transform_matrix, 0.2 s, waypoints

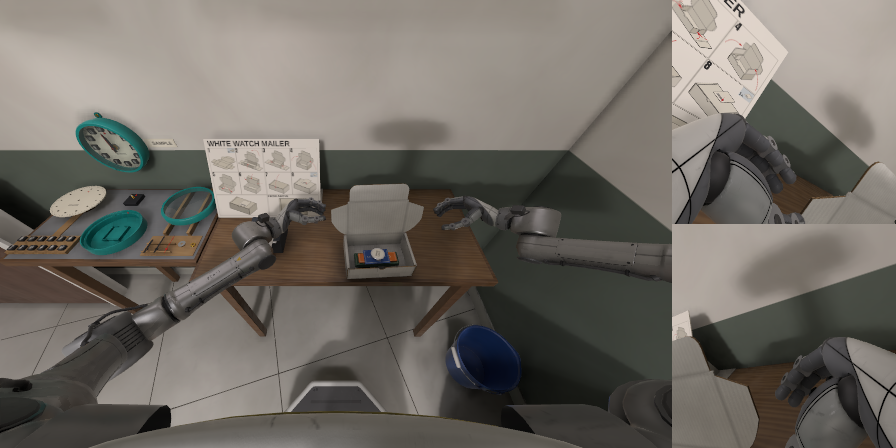R 622 -343 948, -2 84 -54, 100 5 4, 52, tips 13 17 134, 25 84 135, 6 86 135, -11 85 131. L 641 47 955, 6 -98 -17, -100 -6 0, 28, tips 15 -28 134, 25 -73 135, 6 -73 135, -11 -73 131. Base. Head 0 49. Camera 133 -1 1479, 66 0 -75, 0 -100 0
right matrix: -0.056 0.998 -0.019 0.622 0.537 0.046 0.842 -0.343 0.842 0.037 -0.538 0.948; gripper: 0.052; thumb: 0.013 0.017 0.134; index: 0.025 0.084 0.135; middle: 0.006 0.086 0.135; ring: -0.011 0.085 0.131
left matrix: 0.006 -0.998 0.056 0.641 -0.170 -0.056 -0.984 0.047 0.985 -0.003 -0.171 0.955; gripper: 0.028; thumb: 0.015 -0.028 0.134; index: 0.025 -0.073 0.135; middle: 0.006 -0.073 0.135; ring: -0.011 -0.073 0.131
base: 0.000 0.000 0.000
head: 0.000 0.850

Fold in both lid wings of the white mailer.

right matrix: -0.039 0.999 -0.009 0.631 0.438 0.025 0.899 -0.337 0.898 0.031 -0.438 0.951; gripper: 0.045; thumb: 0.014 0.020 0.134; index: 0.025 0.079 0.135; middle: 0.006 0.081 0.135; ring: -0.011 0.080 0.131
left ring: -0.012 -0.074 0.131
